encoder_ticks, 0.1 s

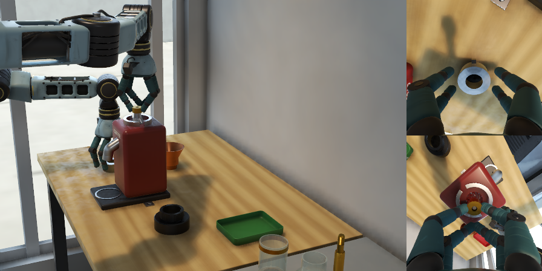R joints 86 3 -85 56 -96 92 99, 555 0 240, 0 0 -100, -69 72 1, 16, tips 17 -16 129, 19 17 130, -19 5 127, -19 -4 127. L joints 41 14 -37 59 32 -88 39, 553 185 28, 0 0 -100, -96 -29 0, 66, tips 19 41 131, 19 -41 131, -19 -41 131, -19 41 131. Torso joints 706. Base. Camera -90 -1253 642, 53 78 -33, 83 -56 1
3024,2086,1083,2685,955,3090,3169,16,17,-16,129,19,17,130,-19,5,127,-19,-4,127,2511,2204,1627,2714,2415,1049,2488,66,19,41,131,19,-41,131,-19,-41,131,-19,41,131,706,0,0,2048

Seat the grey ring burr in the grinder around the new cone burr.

3025,2085,1082,2684,954,3090,3175,1,19,17,109,18,-31,89,-19,-32,92,-19,32,92,2512,2202,1627,2711,2415,1050,2488,66,19,41,131,19,-41,131,-19,-41,131,-19,41,131,706,0,0,2048
